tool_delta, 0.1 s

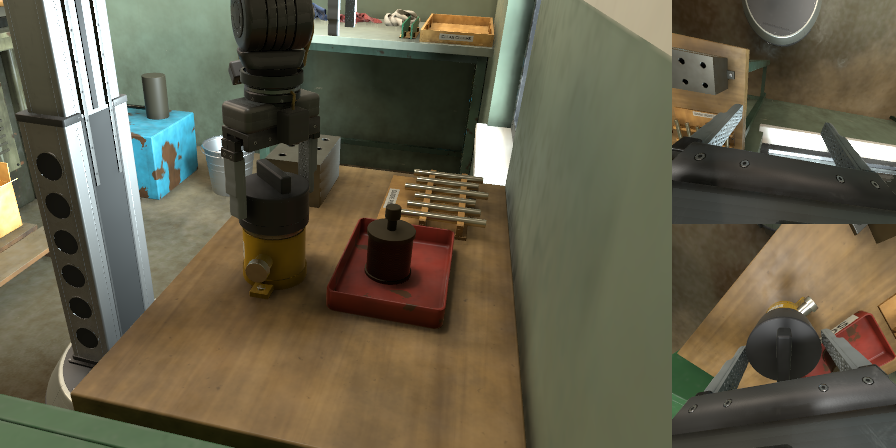R -66 289 620, 0 100 -1, 68 1 73, 99. L 18 160 1139, 0 100 0, 27 0 96, 110. Camera 403, 2 47 88, 100 -4 0

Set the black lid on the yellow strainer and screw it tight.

R500500500500500497500 L500500500
